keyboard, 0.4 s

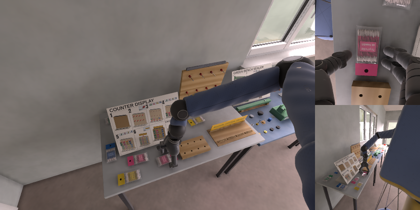R 56 787 366, -12 99 -4, -34 0 94, 68, tips 0 -46 177, 15 45 178, -15 44 178. Base. Camera 1592, 0 70 71, 100 0 0

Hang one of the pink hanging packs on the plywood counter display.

> x11 thumb 0 6 0 index 0 -7 0 middle 0 -6 0
